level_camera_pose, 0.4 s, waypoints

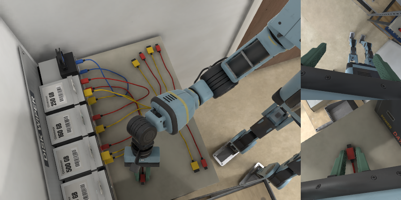R -29 1013 107, -1 82 -57, -100 -1 1, 23. L 472 645 -75, 0 100 0, -66 0 75, 110. Camera 1030, 0 93 36, 100 0 0
R493753277499582443400499501023 L618661231500600500434500575110

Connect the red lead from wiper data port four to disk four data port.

R493753277500582443400499500000
